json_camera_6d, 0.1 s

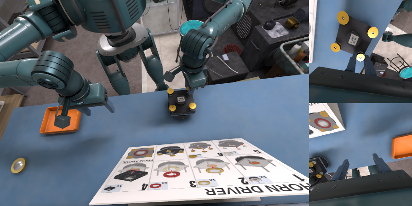R -180 24 491, 12 43 89, -99 12 7, 72. L 132 -57 567, 13 44 89, -24 -85 46, 22. Base. Camera 587, -13 -44 -89
{"right": {"position": [-0.180, 0.024, 0.491], "rotation": [0.077, 0.893, -0.444, -0.990, 0.122, 0.074], "gripper": 0.072}, "left": {"position": [0.132, -0.057, 0.567], "rotation": [-0.962, 0.272, 0.003, -0.240, -0.854, 0.461], "gripper": 0.022}, "base": [0.000, 0.000, 0.000]}

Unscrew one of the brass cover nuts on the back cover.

{"right": {"position": [-0.180, 0.024, 0.490], "rotation": [0.077, 0.893, -0.444, -0.990, 0.122, 0.074], "gripper": 0.072}, "left": {"position": [0.132, -0.057, 0.567], "rotation": [-0.731, 0.647, -0.217, -0.670, -0.620, 0.407], "gripper": 0.014}, "base": [0.000, 0.000, 0.000]}
